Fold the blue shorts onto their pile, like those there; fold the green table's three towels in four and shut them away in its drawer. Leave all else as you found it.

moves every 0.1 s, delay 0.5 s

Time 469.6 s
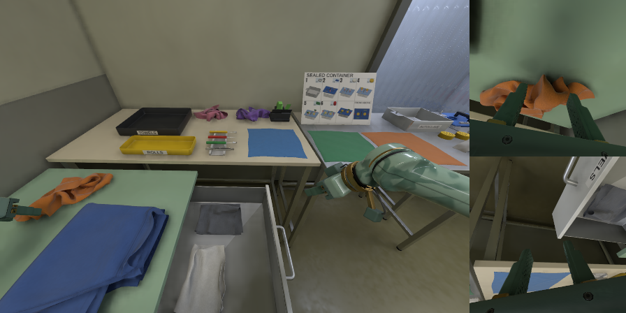C539 R563598332474585547412500452043e632562261 L344609319486587548404500473056e364559221 E492538

L478502505502498501500
L474503506503498501496
L474503506503498501500
L474503506502498501497
L473503506502498501500
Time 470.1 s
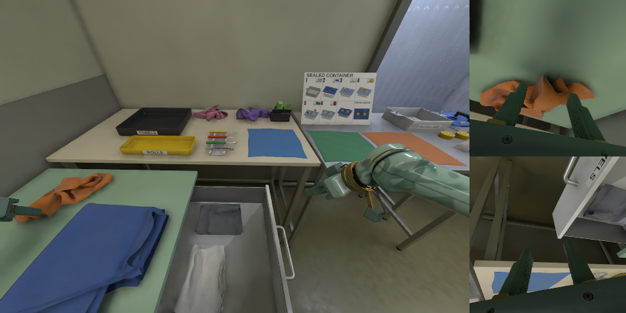C539 R563598332474585547412500452043e632562261 L343609319486587548404500473055e363559221 E492538

L473503506503498501497
L474503506503498501500
L474503506502498501497
L475503505502498502500
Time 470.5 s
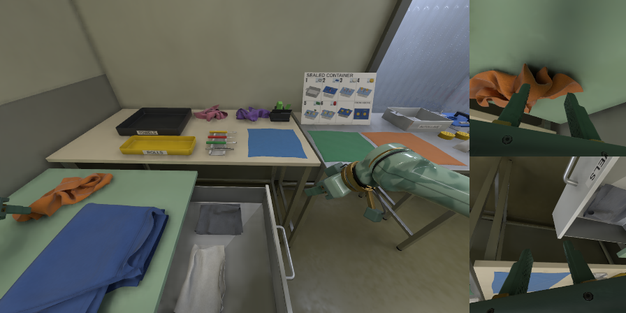C539 R563598332474585547412500452043e632562261 L332611322484585551405500470046e365564225 E492538

L485502503
L495500501501499501500
hold
hold
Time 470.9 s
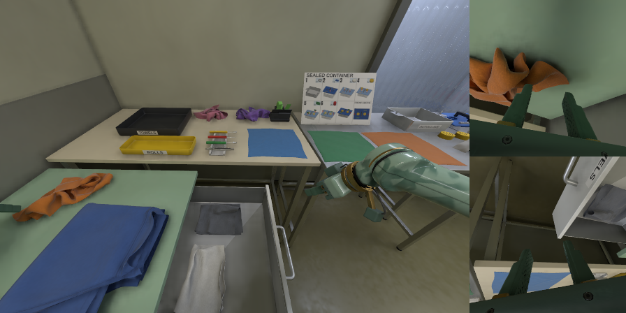C539 R563598332474585547412500452043e632562261 L320613325482583553405501468040e368569234 E492538

L495506506499500500500
L491513512498501499497
L493515513498501499500
L495513509
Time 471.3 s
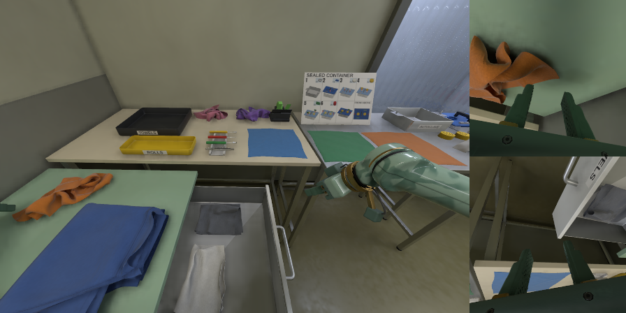C539 R563598332474585547412500452043e632562261 L316613326481582554406500467040e369570237 E492538

L497511504499500500500
L499510501
L500509500
L500508499
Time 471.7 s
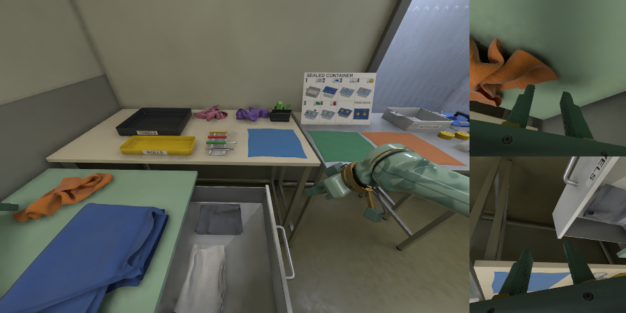C539 R563598332474585547412500452043e632562261 L314617329482583553405500467037e371570244 E492538

L500504499
L500501500
hold
hold
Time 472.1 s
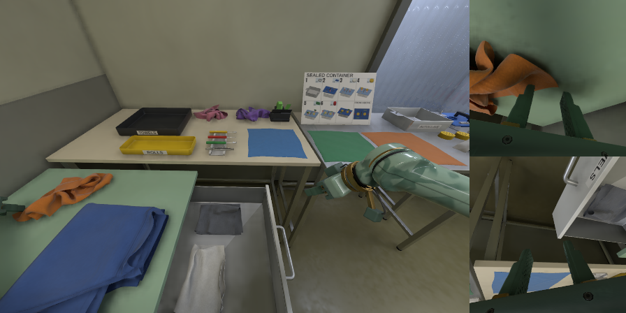C539 R563598332474585547412500452043e632562261 L313623331483584552405500468037e374570252 E492538

L500499499500500500496
hold
L500500500
L500500500500500500496
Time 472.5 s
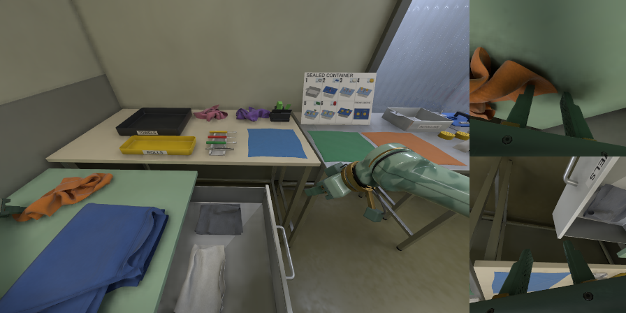C539 R563598332474585547412500452043e632562261 L313624331482584552405500468037e374570252 E492538

hold
L500500499500500500496
hold
L500500500500500500496
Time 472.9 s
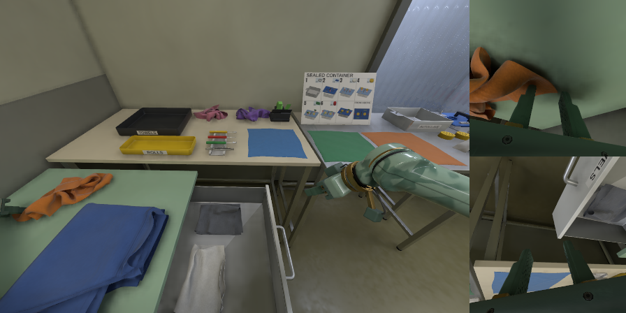C539 R563598332474585547412500452043e632562261 L313624331482584552405500468033e374570252 E492538

hold
L500500500500500500497
hold
hold
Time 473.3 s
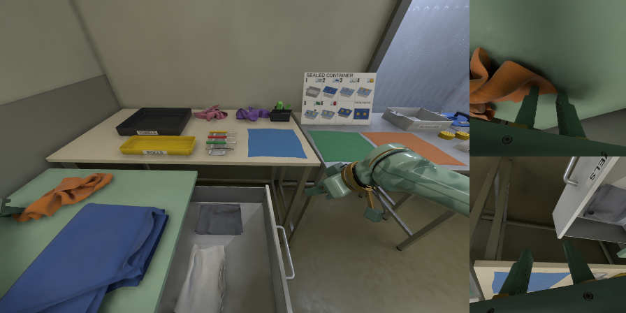C539 R563598332474585547412500452043e632562261 L313624331482584552405500468025e374570252 E492538

L500499499500500500496
L500500499
L500500499500500500497
hold
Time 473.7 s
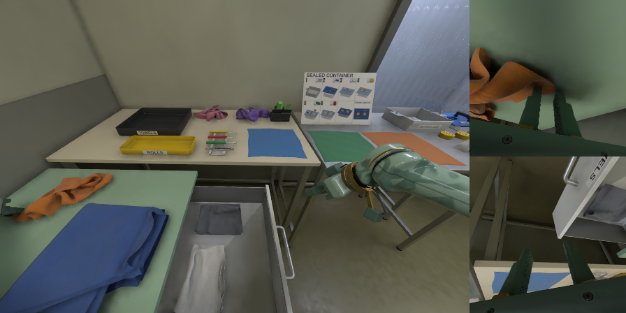C539 R563598332474585547412500452043e632562261 L313624331482584552405500468018e374570253 E492538

L500500500
L500500500500500500497
hold
hold
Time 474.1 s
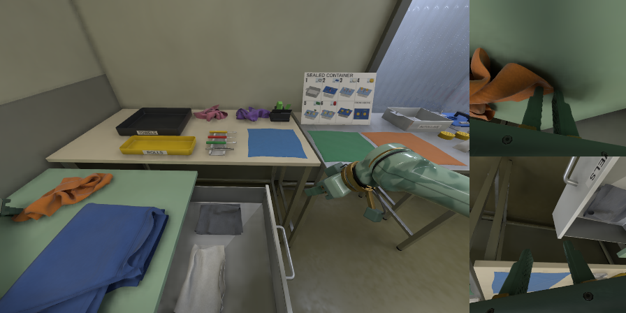C539 R563598332474585547412500452043e632562261 L313624331483584552405500468011e374570252 E492538

hold
L500500499500500500497
hold
hold
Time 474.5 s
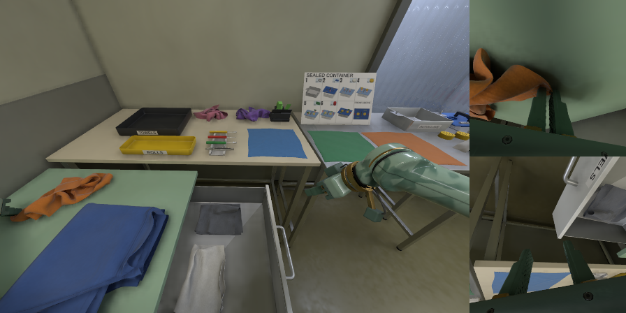C539 R563598332474585547412500452043e632562261 L313624331483584552405500468006e374570253 E492538

L500501500
hold
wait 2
L502493497
L504485494
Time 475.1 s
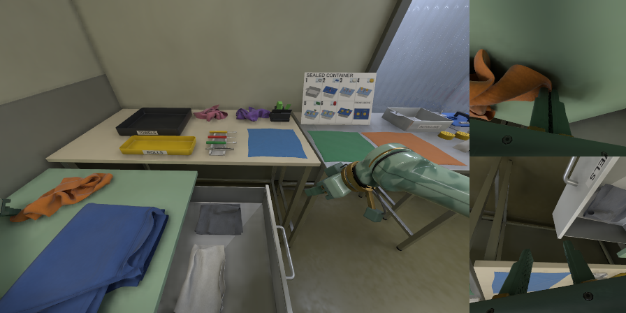C539 R563598332474585547412500452043e632562261 L313624331483584552405500468002e374570252 E492538

L505481492
L506480492
L507481492
L506481492
